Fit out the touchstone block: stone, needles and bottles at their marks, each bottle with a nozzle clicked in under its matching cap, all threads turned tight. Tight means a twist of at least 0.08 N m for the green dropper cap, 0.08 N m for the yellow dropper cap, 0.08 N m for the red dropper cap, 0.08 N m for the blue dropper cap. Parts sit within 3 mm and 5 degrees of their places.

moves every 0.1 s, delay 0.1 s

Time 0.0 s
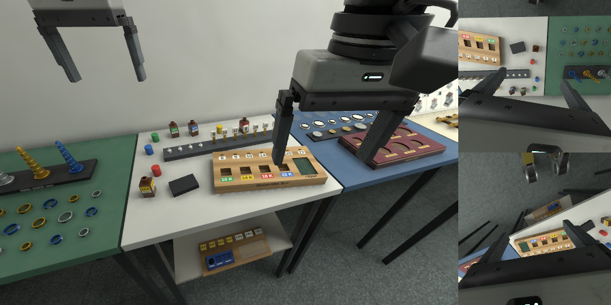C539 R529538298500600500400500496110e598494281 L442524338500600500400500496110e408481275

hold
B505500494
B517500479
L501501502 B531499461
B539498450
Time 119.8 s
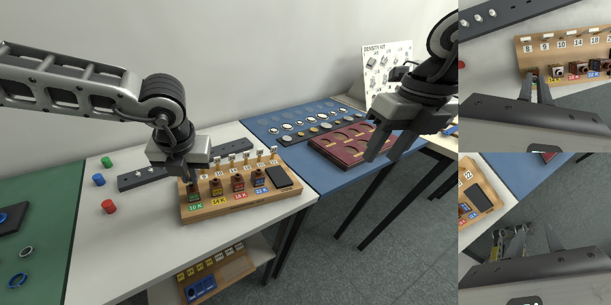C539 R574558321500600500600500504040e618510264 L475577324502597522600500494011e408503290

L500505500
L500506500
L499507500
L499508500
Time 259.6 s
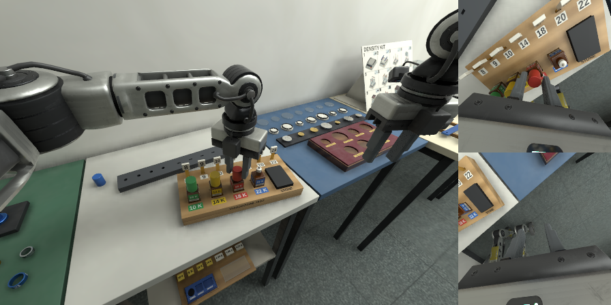C539 R574558321500600500600500504040e618510264 L503579332500600500592500461031e437522303

hold
L500500500500500500490
hold
hold
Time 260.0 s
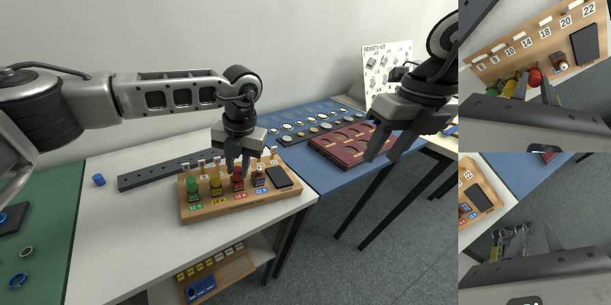C539 R574558321500600500600500504040e618510264 L503579332500600500593500462024e437522303

hold
L500500500500504500500
L500500500500523500496
L500500500500544500500
L499500500500553500500
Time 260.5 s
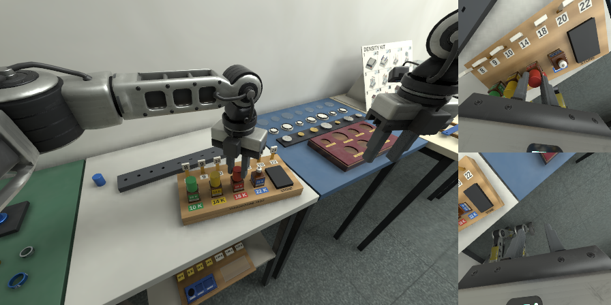C539 R574558321500600500600500504040e618510264 L503579332500600500581500441024e437523303

L499500500501555500500
L500500500501555500500
L500500500500554501500
L500500501500554501500
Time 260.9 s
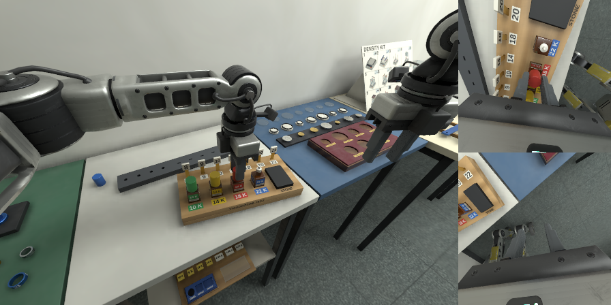C539 R574558321500600500600500504040e618510264 L503580332500600500511500401024e437524303

L500500500500555500500
L500500500500555500500
L500500500500555500500
L500500500500555500500
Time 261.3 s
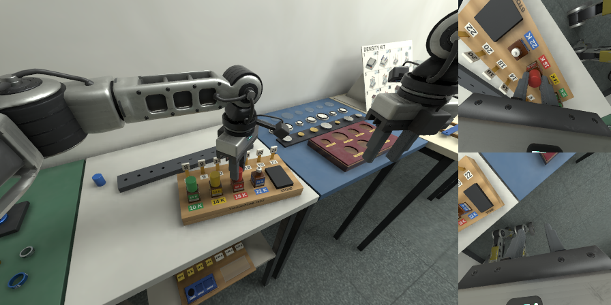C539 R574558321500600500600500504040e618510264 L503580332500600500434500425024e437525303

L499500500500555500500
L500500500500555500500
L500500500500555500500
L500500500500555500500
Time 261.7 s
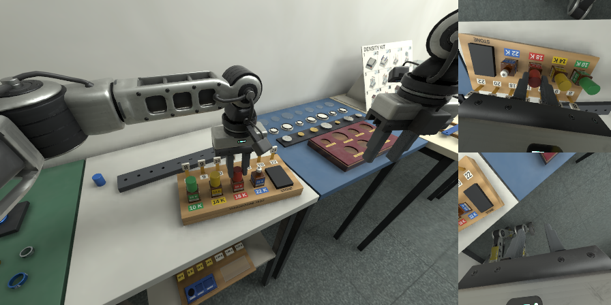C539 R574558321500600500600500504040e618510264 L503580332500600500400500499024e436525303

L500500500500555500500
L500500500500555500500
L499501500500551500504
L499501500500532500500
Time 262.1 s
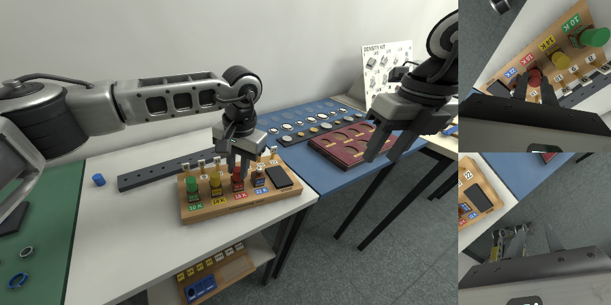C539 R574558321500600500600500504040e618510264 L503580332500600500431500572025e436526303

L499501500500512501500
hold
L500500500500501500500
hold
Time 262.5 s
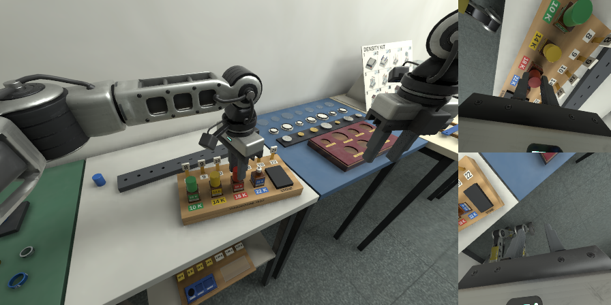C539 R574558321500600500600500504040e618510264 L503580332500600500445500584024e436526303

hold
L500500500500501500510
hold
hold
hold
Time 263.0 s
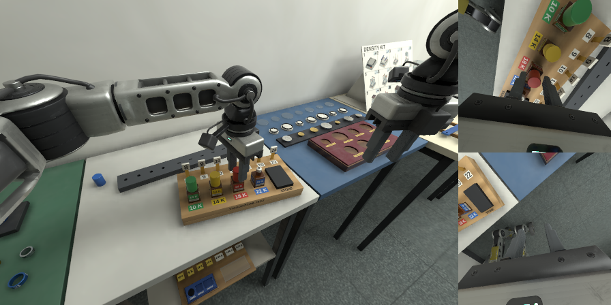C539 R574558321500600500600500504040e618510264 L503580332500600500446500584034e436526303

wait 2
L500490500
L499480500500499500500
L495472501500494500500
L488471502500486500500
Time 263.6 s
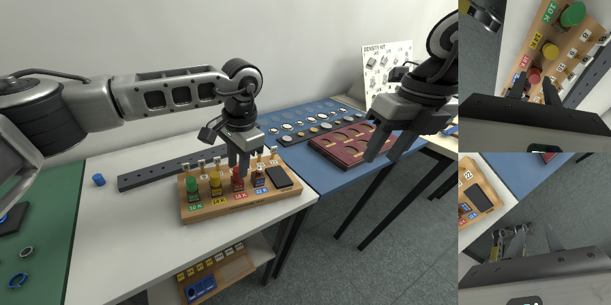C539 R574558321500600500600500504040e618510264 L502574332500600500445500583034e436522303

L476483502500471500500
L466497503500458500500e471493495
L459505504500451500500e466497493
L457506505500448500500
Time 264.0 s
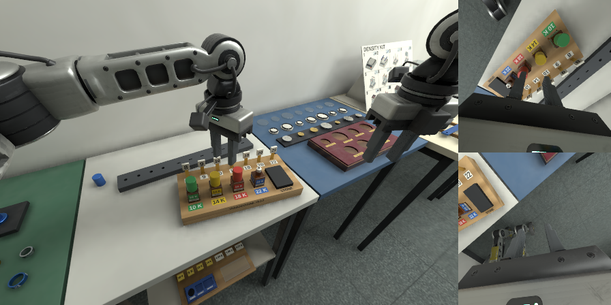C539 R574558321500600500600500504040e618510264 L491568333500600500412500547034e424519300

L457508504500447500500
L457508504500447500500
L457507505499448500500
L457507505499448500500
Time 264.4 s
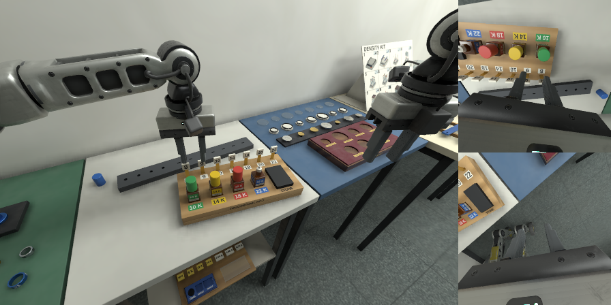C539 R574558321500600500600500504040e618510264 L471571335500600501405500469034e409520295

L458508504500447500500
L458507504500447500500
L457507504500448500500e476499483
L457508504500448500500
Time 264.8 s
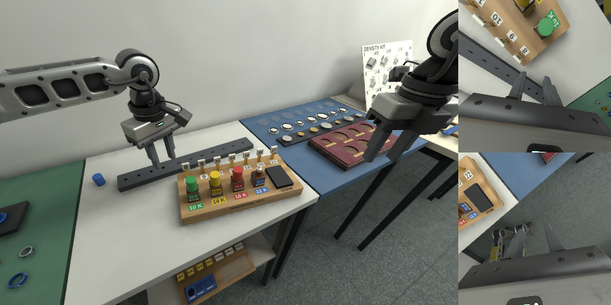C539 R574558321500600500600500504040e618510264 L452574337500600500457500410034e397521288

L458507505500447500500
L457507505499447500500
L457507504500447500500
L457507504500448501500
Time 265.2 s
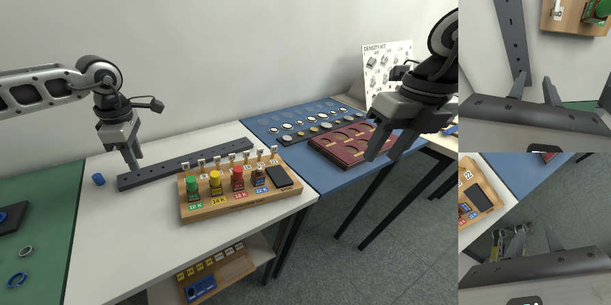C539 R574558321500600500600500504040e618509264 L433577339501600500535500406034e388523280

L457507505500448501500
L457508505500448500500
L458508504500448500500e490502488
L460508504500451500500e492499489
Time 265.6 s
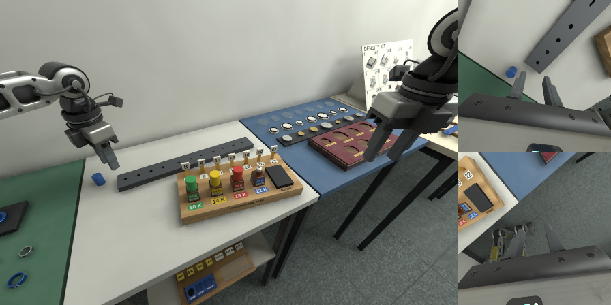C539 R574558321500600500600500504040e618509264 L414581341500600500592500460034e383524275

L470510503500462500500
L481513502500476500500
L490515501500488501500
L496515500500495501500
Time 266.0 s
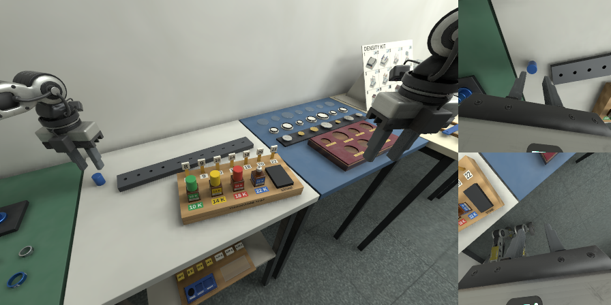C539 R574558321500600500600500504040e618509264 L402586342500600500600500509034e382526273

L499509500
L500503500
hold
hold
hold
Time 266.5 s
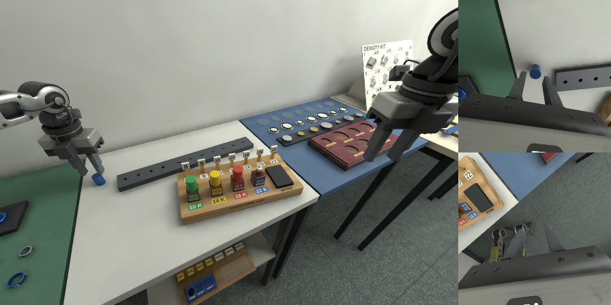C539 R574558321500600500600500504040e618509264 L402589342500600500599500512034e382527273

L500507501
L500514501
L500517501
L500515501
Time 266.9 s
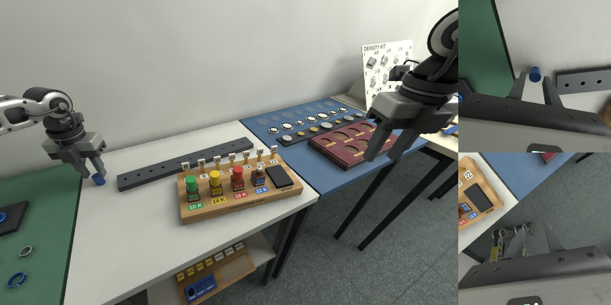C539 R574558321500600500600500504040e618509264 L402594342500600500599500511034e383528274

L500508500
hold
L500500500
hold
L501500500500500499487
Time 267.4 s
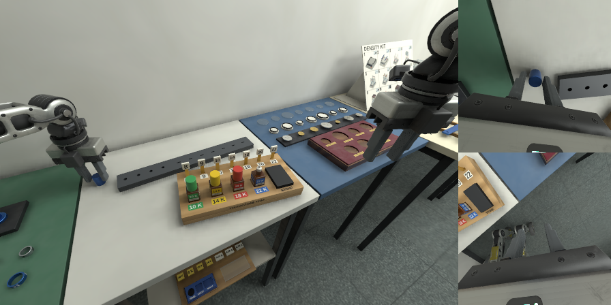C539 R574558321500600500600500504040e618509264 L402596343500600500599500511034e383529274

hold
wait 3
L499500500500500500496
hold
hold
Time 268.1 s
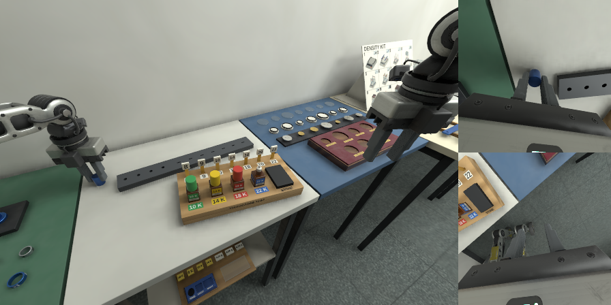C539 R574558321500600500600500504040e618509264 L402596342501600500599499511024e383529274

hold
L500489500
L501477500
L504466500500499501500
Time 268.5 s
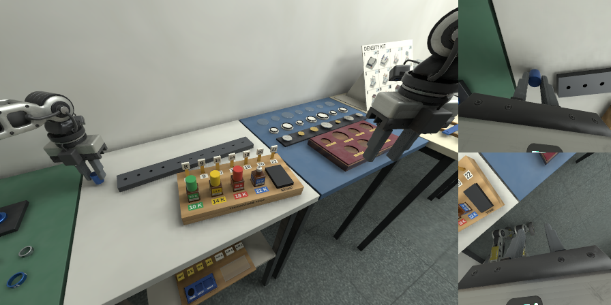C539 R574558321500600500600500504040e618509264 L402591343501600500599499511024e382528273

L507461500500497501500
L515464499500494500500
L524473498500490500500
L534483498500487500500
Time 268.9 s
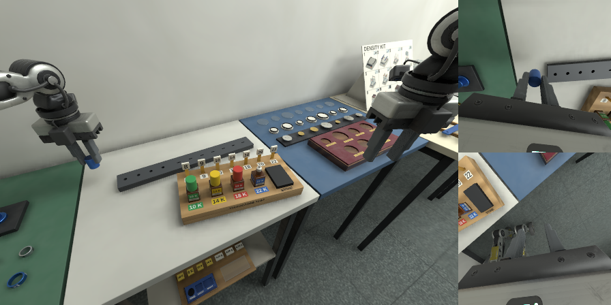C539 R574558321500600500600500504040e618509264 L408576342500600501598500521024e383522274

L541490498499484499500
L544494498499482499500
L546496498500482500500e516493517
L547497498500481500500e517491516
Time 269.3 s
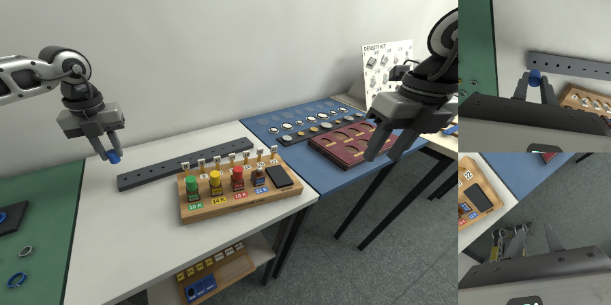C539 R574558321500600500600500504040e618509264 L428573341500600500589500545024e389520280

L547498497500481500500e519494517
L547498497500481500500
L547497498500481500500
L547497498500481499500
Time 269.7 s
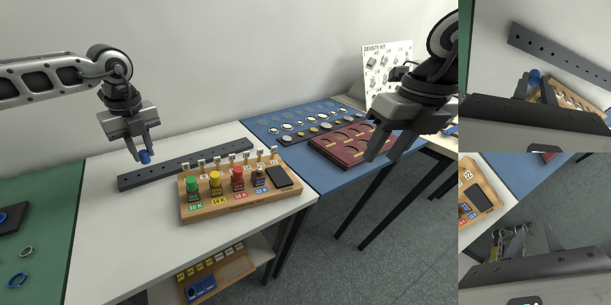C539 R574558321500600500600500504040e618510264 L449572340499600500573500569024e398518288

L546497498500481499500
L546497498500481500500
L547496498500482500500
L547496497500482500500
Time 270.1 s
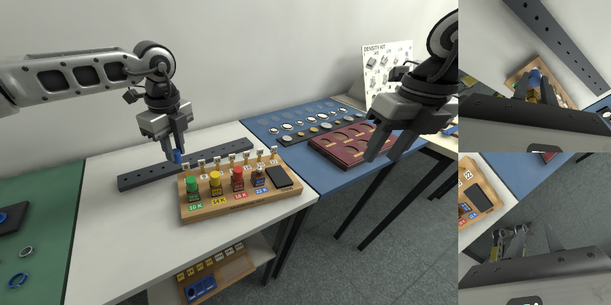C539 R574558321500600500600500504040e618510264 L469571339500600500551500586024e412517296

L546497497500481500500
L546497498500481500500
L547497498501481499500
L547497498501481499500
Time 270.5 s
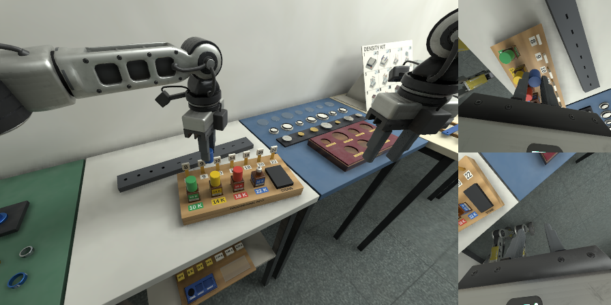C539 R574558321500600500600500504040e618510264 L490569338500600500524500597024e428515301

L546497497500482500500
L546497497500482500500
L545498498500482500500
L535503499500486499500
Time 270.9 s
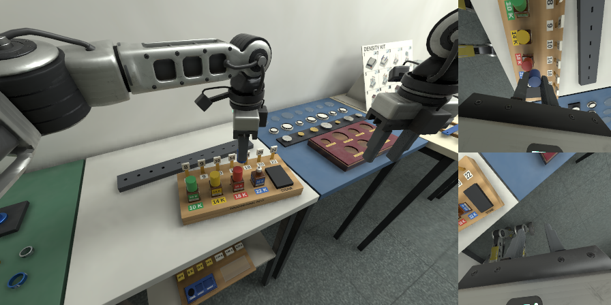C539 R574558321500600500600500504040e618510264 L510568337499600500496500600024e448514302

L523508499500491499500
L511513499500495500500
L504514500
L501509500
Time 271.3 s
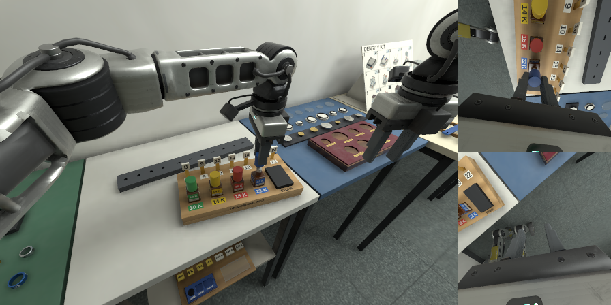C539 R574558321500600500600500504040e618510264 L517573336500600500487500599024e454517301

L500503500
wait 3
L500501500
L500503499
L500505499
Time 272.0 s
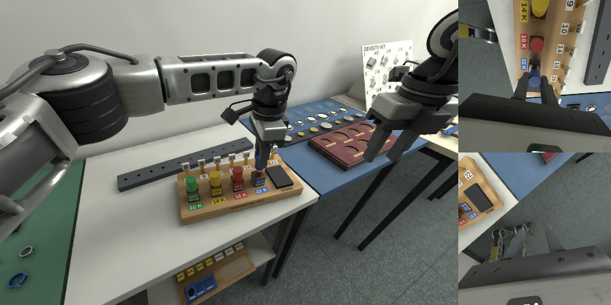C539 R574558321500600500600500504040e618510264 L517574336500600500487500599024e454518302

L499506500
L500506500
L500506500
hold
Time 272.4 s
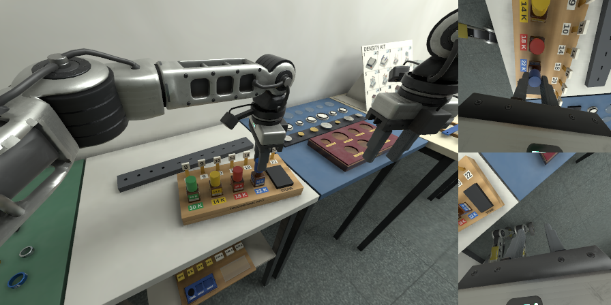C539 R574558321500600500600500504040e618510264 L517577336500600500487500599024e454519302

L500501500
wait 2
L500501500
L500502500
L500503500
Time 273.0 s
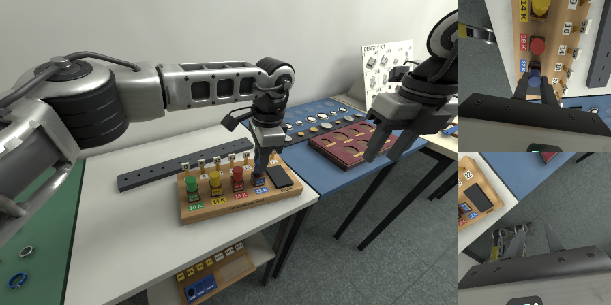C539 R574558321500600500600500504040e618510264 L517578336500600500487500599024e454519302

L500503500501503500500
L500502500501522500500
L500502500500543500500
L500502500500553500500
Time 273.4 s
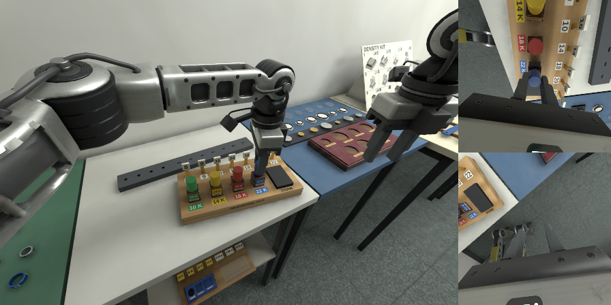C539 R574558321500600500600500504040e618510264 L517578336500600500510500600024e454520302

L500502500500555500500
L500502501500555500500
L500502501500555500500
L500502500500555500500
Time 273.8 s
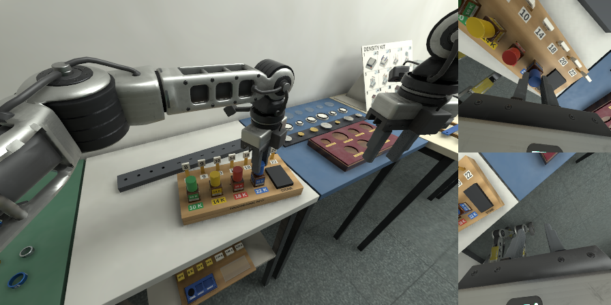C539 R574558321500600500600500504040e618510264 L517578336500600500579500561024e453521302

L500502500500554500500
L500502500500554500500
L500502500500555500500
L500502500500555500500
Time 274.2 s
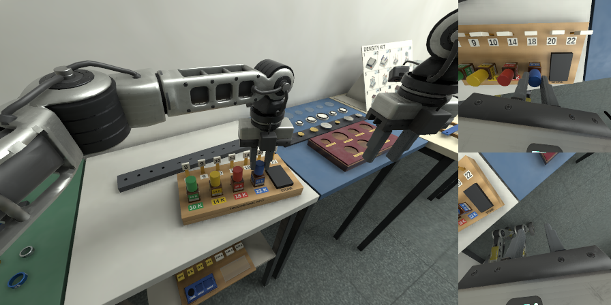C539 R574558321500600500600500504040e618510264 L517578336500600500599500484024e453522302

L500502501500555500500
L500502501500555500500
L500502500500555500500
L500502500500555500500
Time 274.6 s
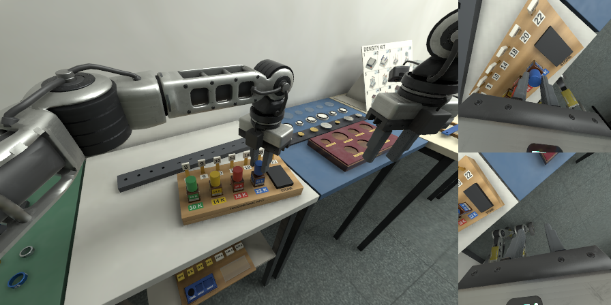C539 R574558321500600500600500504040e618510264 L517578336500600500555500416024e453523302

L500502500500554500500
L500502500500554500500
L500502500500555500500
L500502500500555500500
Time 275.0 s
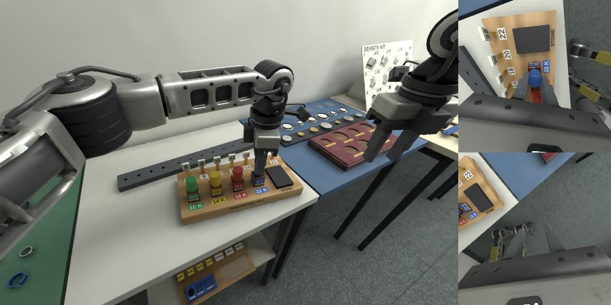C539 R574558321500600500600500504040e618510264 L517578336500600500476500403024e453524302

L500502500500555500500
L500502500500555500500
L500502500500555500500
L500502500500555500500
